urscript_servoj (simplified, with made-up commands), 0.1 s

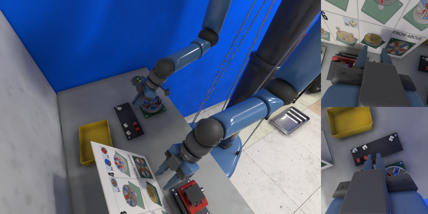R joints -21 2 92 -20 -62 35, 560 -100 108, 60 -9 -79, -16 -99 -1, 13. L joints 5 3 94 0 -59 0, 592 261 125, 61 6 -79, 9 -100 -1, 40. Torso joints 845. Base. Camera 681 405 681, -29 -58 -76, -90 43 1
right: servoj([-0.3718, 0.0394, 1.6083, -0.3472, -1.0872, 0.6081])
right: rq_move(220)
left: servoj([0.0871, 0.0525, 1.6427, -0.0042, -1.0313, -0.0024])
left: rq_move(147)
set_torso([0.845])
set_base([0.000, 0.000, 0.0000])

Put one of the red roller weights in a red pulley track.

right: servoj([-0.4322, -0.0566, 1.7319, -0.4384, -1.1945, 0.7861])
right: rq_move(236)
set_base([0.000, 0.000, 0.0001])
